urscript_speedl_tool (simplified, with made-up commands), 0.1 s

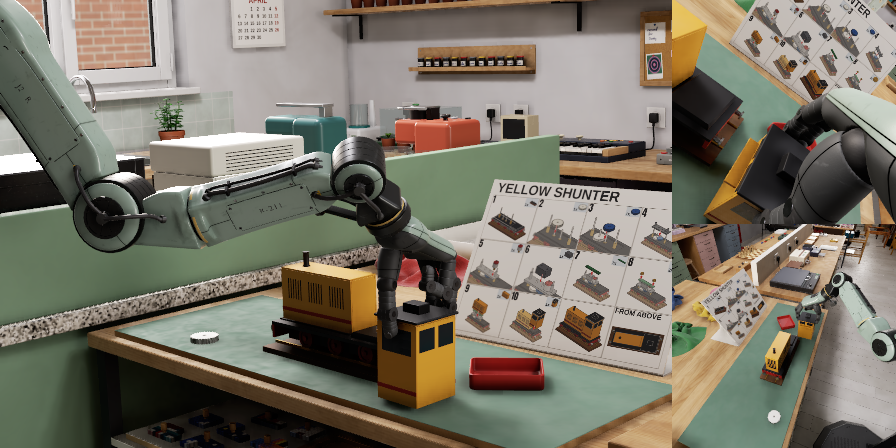R 99 399 1535, 0 100 0, 72 0 69, 79, tips 20 6 149, 31 105 150, 9 105 150, -14 51 67. Camera 532, -1 17 99, 100 4 0

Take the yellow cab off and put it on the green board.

speedl(in_tool([0.003, 0.010, 0.010, 0.00, 0.00, 0.00]), a=5)
rq_move(113)
set_thumb([0.000, 0.000, 0.000])
set_index([0.000, 0.000, 0.000])
set_middle([0.000, 0.000, 0.000])
set_ring([0.000, 0.000, 0.000])
